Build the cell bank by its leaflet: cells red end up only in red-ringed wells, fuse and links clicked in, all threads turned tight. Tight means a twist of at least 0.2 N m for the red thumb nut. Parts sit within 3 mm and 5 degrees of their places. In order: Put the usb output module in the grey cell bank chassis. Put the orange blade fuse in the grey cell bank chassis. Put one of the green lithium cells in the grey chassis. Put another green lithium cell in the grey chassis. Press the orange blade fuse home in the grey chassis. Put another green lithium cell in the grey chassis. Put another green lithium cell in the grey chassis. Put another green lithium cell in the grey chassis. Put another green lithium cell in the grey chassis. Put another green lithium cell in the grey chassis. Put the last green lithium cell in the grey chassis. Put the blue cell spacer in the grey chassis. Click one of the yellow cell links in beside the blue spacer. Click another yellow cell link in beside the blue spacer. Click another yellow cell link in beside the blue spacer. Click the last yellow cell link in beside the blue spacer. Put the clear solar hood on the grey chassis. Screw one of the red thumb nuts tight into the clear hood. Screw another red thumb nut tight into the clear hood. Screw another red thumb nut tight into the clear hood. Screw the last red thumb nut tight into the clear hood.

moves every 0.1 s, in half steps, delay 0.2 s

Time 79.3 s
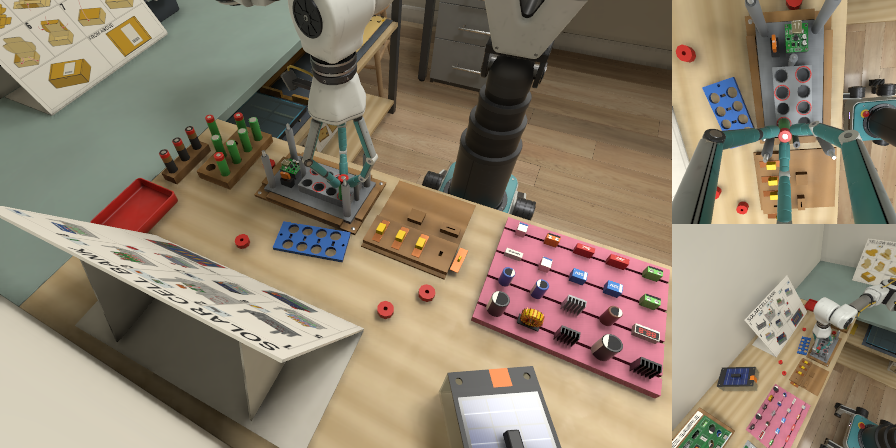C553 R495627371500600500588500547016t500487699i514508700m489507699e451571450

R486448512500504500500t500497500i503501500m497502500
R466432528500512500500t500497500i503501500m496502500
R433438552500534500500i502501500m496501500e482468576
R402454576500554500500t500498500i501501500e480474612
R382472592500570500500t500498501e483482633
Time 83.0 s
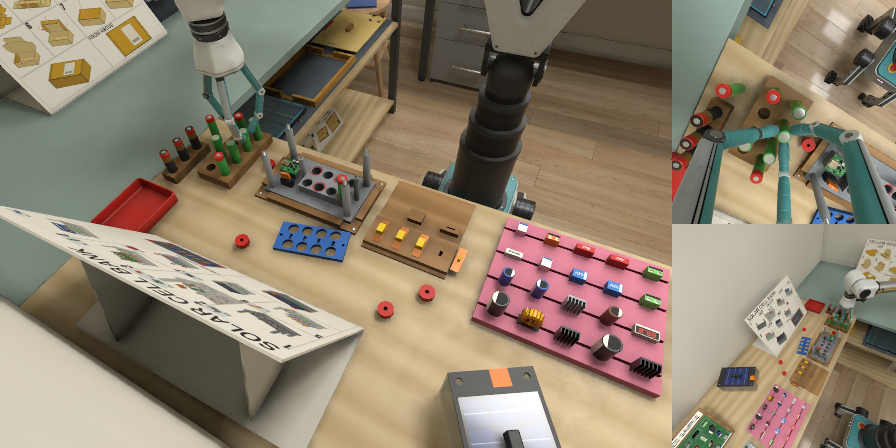C553 R444630409500600500589500455016t500486699i513508699m488507699e451566501

R504492500
R504482500
R504462500
R502440500
R502410500
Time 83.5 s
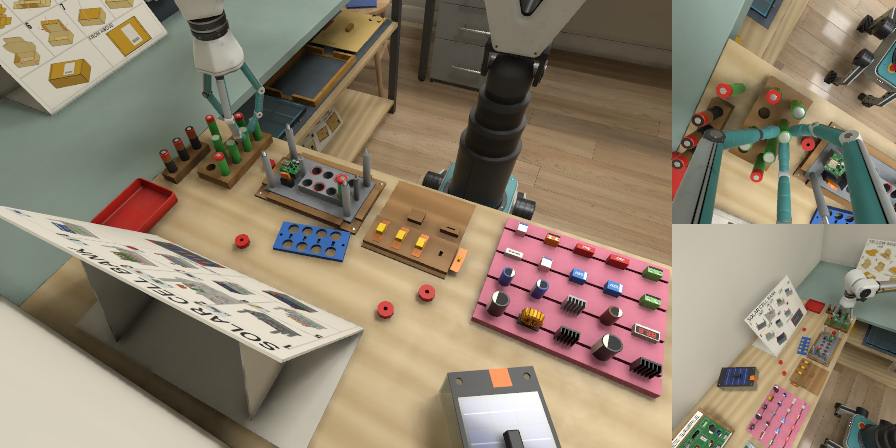C553 R444629409500600500589500455013t500487698i512507699m489506698e451566501

R502382500
R524374489500494498500
R558392471502482498500e488478450
R597426450502466500500e486480432
R621456434502450500500e486490416
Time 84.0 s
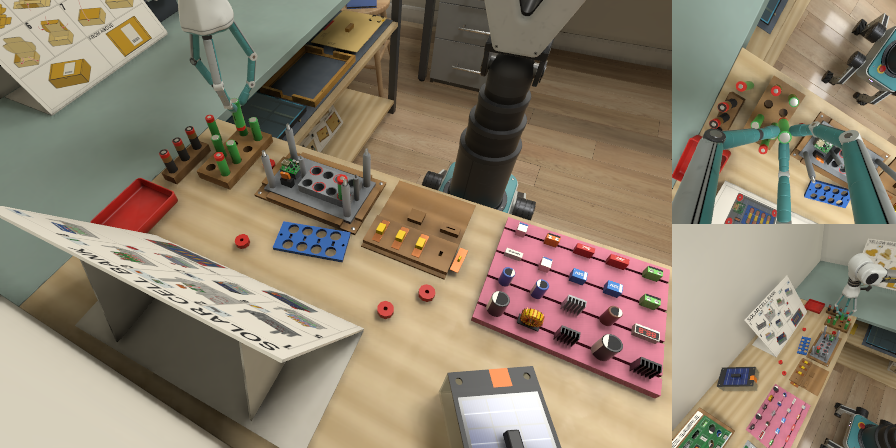C553 R445612409500600499589500455013t500487698i512507699m489506698e450564498

R634480428500442500500e489494408
R640496425500436500500
R640508425500434500500
R640520425500434498500
R636532428500436498500
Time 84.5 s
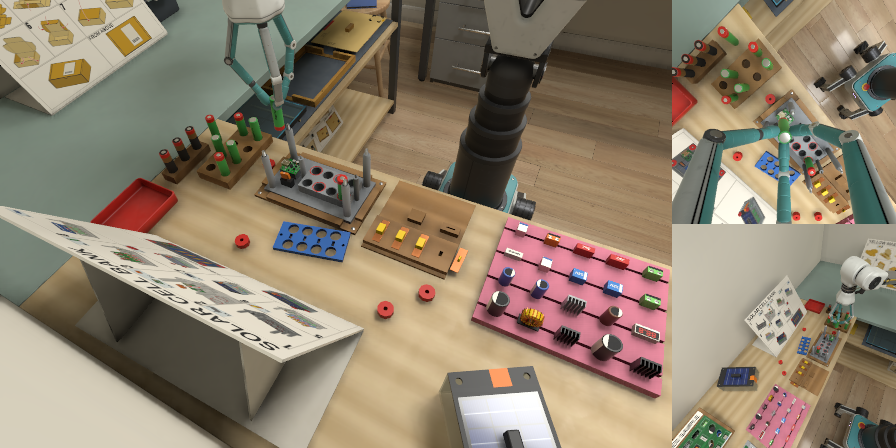C553 R470603395499600500600501490013t500487698i512507699m489506698e448561480

R629548431500438498500
R610558443498446500500e512524417
R580564460498462500500
R547552478498478500500t500508498m512495496
R525532491
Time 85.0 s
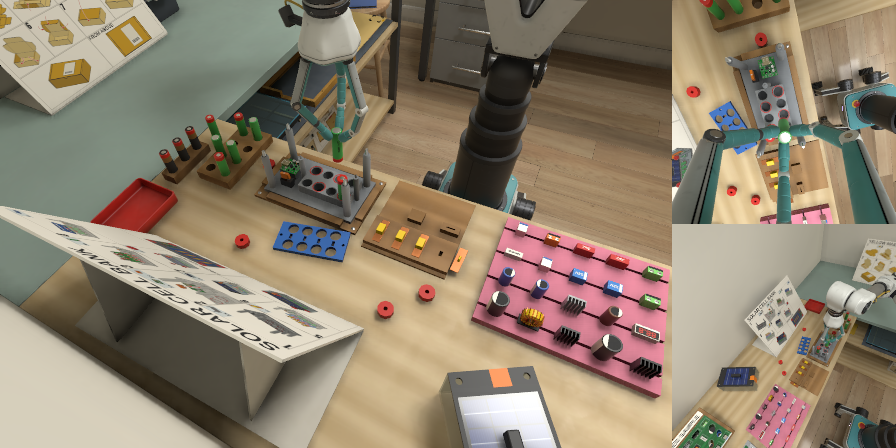C553 R495612381500600501595500532013t500487698i512507699m489506698e449564457

R510514497
hold
hold
hold
hold
hold
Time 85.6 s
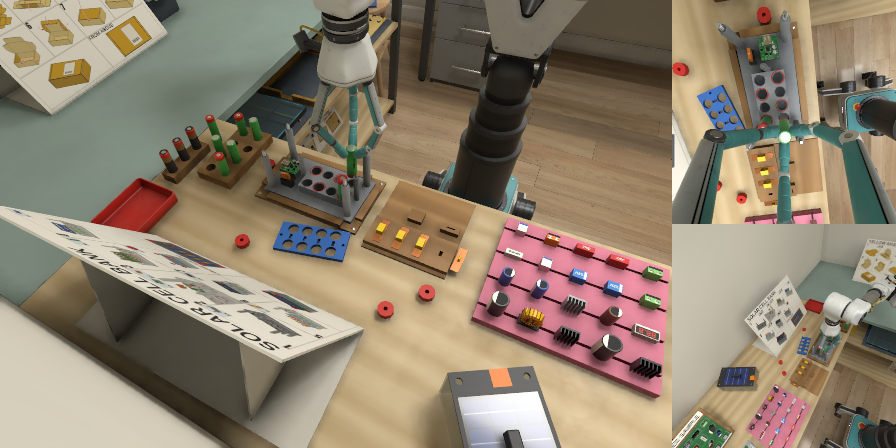C553 R499618379500600500592500539013t500487699i512507699m490506698e450567453

R504516500
R504532500
R504542500
R504540502
R502534502
R504532502
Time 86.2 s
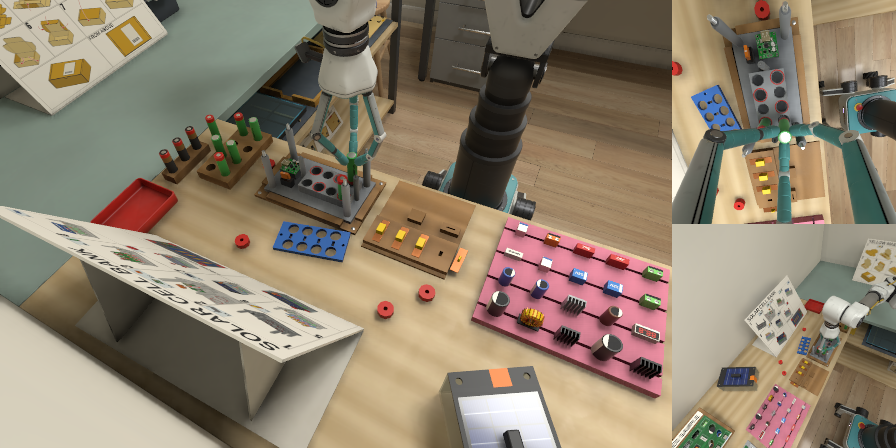C553 R499623378500600500592500539013t500487699i512507699m490506698e450569453

R502522500
hold
hold
Ri487493495m512494496
hold
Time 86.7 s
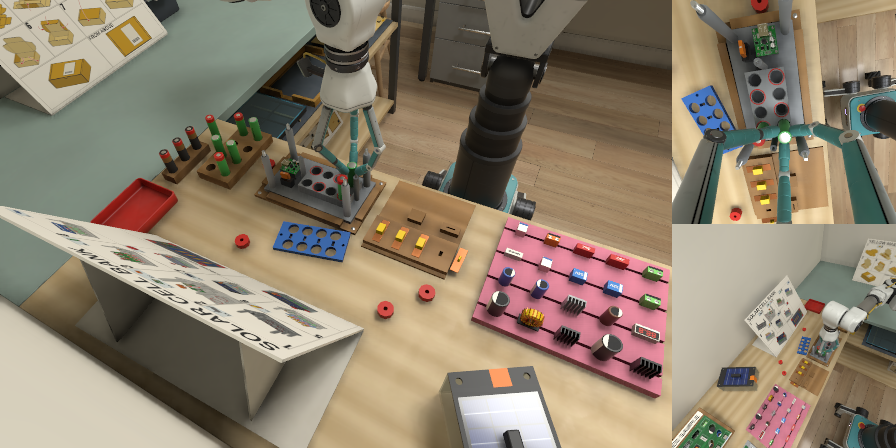C553 R499628379500600500592500539013t500487699i512507699m490506698e450572454

hold
Rt500504499i493497498m506497498
R504498500t500501500i500500501m500500499
Rt500499500i501500500m499501500
R504496500t500498500i501501500m499501500
R502490500t500498500i502501499m498501500
R502480500t500498500
R502468500
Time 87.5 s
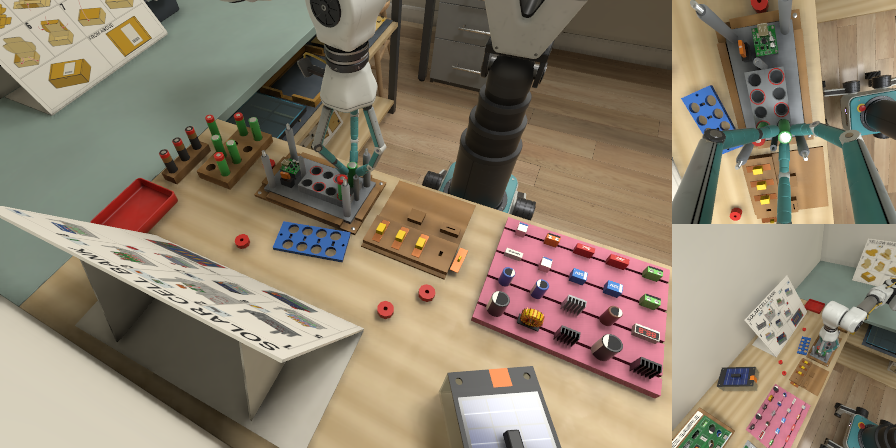C553 R499628378500600500592500539017t500486699i514508699m488507698e450572454

R504460500t500498500m499501500
R504468502t500498500i500500501m498501501
Ri501500501m498501501
Rm498501501
R502494500t500499500
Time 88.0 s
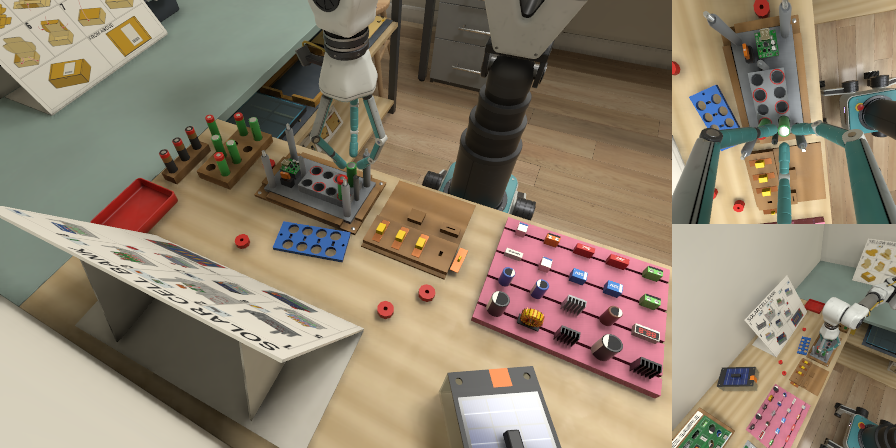C553 R499623378500600500592500539022t500483699i515509699m486509699e450569454

hold
hold
R485482504500498498500t500504500i496498500m504497500
R465468508498494498500
R428462515499490496500m503498500
